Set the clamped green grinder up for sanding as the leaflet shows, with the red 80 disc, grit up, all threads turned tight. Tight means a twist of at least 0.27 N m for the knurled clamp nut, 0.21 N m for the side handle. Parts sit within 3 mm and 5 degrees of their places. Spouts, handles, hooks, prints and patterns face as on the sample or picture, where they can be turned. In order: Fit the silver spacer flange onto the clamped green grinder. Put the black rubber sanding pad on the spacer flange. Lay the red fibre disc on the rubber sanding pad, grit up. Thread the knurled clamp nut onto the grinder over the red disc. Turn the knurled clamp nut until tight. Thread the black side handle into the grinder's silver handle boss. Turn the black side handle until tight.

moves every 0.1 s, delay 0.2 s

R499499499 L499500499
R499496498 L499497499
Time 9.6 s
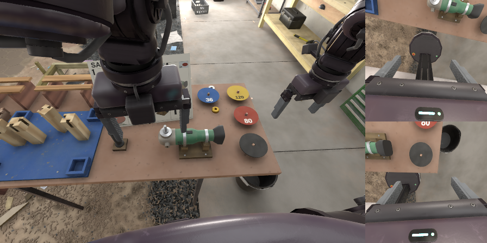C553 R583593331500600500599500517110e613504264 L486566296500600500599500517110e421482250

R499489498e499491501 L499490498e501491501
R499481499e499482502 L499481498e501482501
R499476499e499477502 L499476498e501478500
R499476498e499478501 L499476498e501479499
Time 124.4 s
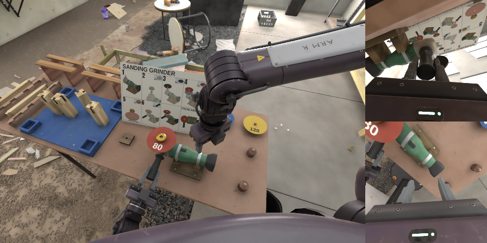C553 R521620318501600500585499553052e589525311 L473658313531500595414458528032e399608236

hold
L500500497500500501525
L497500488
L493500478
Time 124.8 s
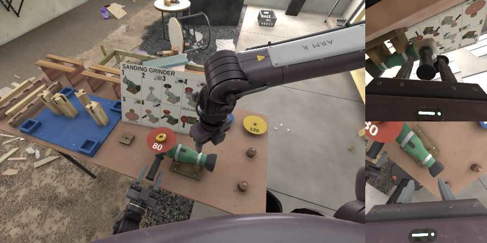C553 R521620318500600500585500553052e589525311 L473658313531500595415455527054e399608236

L490500468e493495475
L488499462e492494467
L487499460e493493468
L489499464e495493470
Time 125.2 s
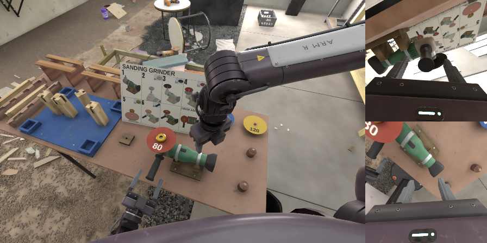C553 R521621317500600500585500553052e589525310 L470658304531500595415455528079e397607230

L491500472e497494476
L494500480e498495485
L497500489
hold
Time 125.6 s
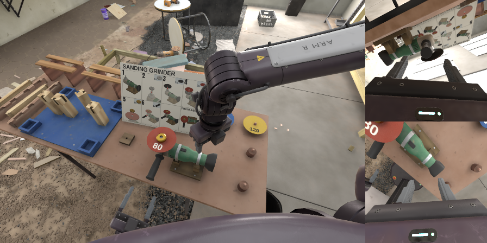C553 R521620318500600500585499553052e589525311 L465658290531500595415455528079e395604218

hold
hold
L500499499
hold
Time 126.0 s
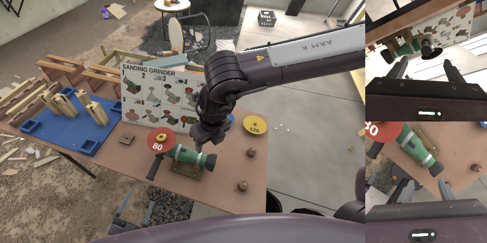C553 R521621318500600500585499553052e589525311 L464659287531500595415455528079e394603216

hold
hold
hold
hold
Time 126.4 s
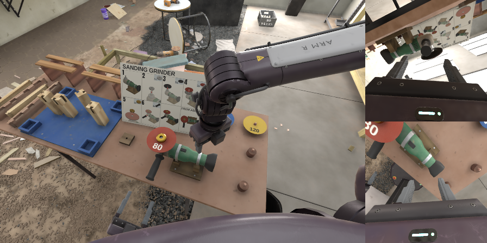C553 R521621318500600500585499553052e589525311 L464658287531500595415455527079e394603216

hold
hold
hold
hold
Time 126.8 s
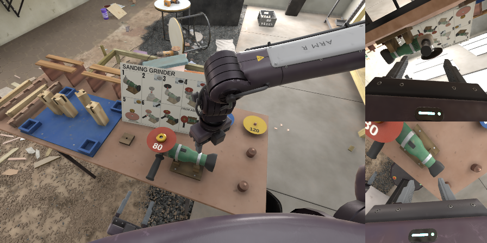C553 R521621318500600500585499553052e589525311 L464658287531500595415455527079e394603216

done
